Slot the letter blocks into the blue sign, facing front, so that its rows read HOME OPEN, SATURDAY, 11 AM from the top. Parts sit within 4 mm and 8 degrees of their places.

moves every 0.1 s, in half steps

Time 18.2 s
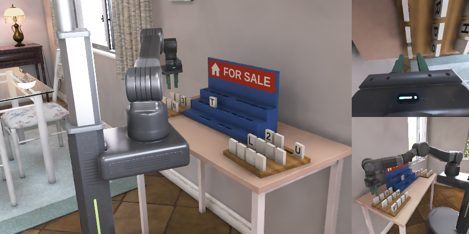C519 R491635745500600499415500447034e474556656

R502514496
R502534496
R501544497
R500538496500500500466
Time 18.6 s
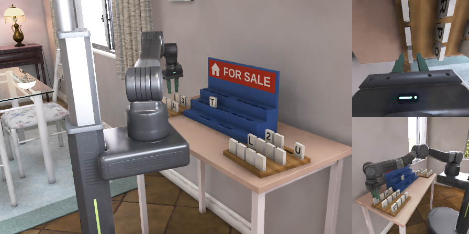C519 R492642745500600499415500447034e474559657

R500526496
R499512498
hold
hold
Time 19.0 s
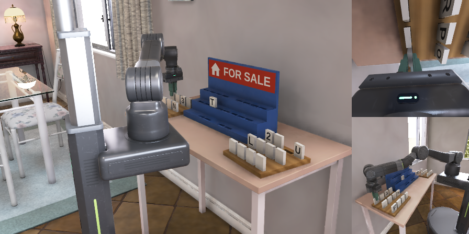C519 R492645745500600499415500447011e474562657

hold
R501480497
R501462497
R500448496
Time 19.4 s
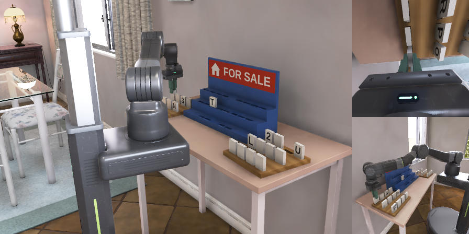C519 R492640745500600499415500447011e474559657

R498442497501496502500
R498438497503476501500
R500438496504452502500
R504444483504430502500
